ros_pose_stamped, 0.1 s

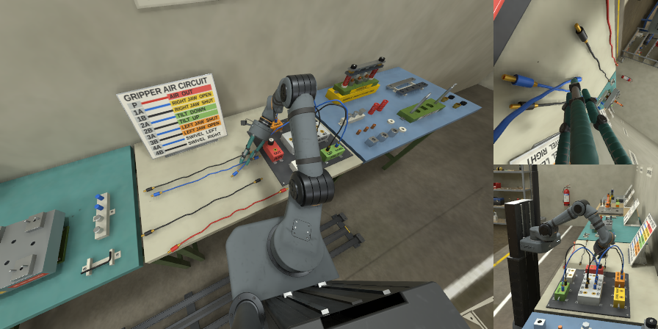R 481 63 56, -40 58 -71, -91 -23 34, 25. Base. Head -13 55. Camera 11 153 709, 56 -13 -82, -22 -98 0
pose: {position: {x: 0.4813, y: 0.0629, z: 0.0560}, orientation: {x: -0.689, y: 0.615, z: 0.372, w: 0.088}}
gripper: {position: 0.0251}
base: {forward: 0.0000, left: 0.0000, turn_left: 0.000}
head: {pan: -0.221, tilt: 0.961}

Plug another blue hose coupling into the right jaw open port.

pose: {position: {x: 0.4774, y: 0.0686, z: 0.0481}, orientation: {x: -0.673, y: 0.623, z: 0.388, w: 0.090}}
base: {forward: 0.0001, left: 0.0002, turn_left: 0.000}
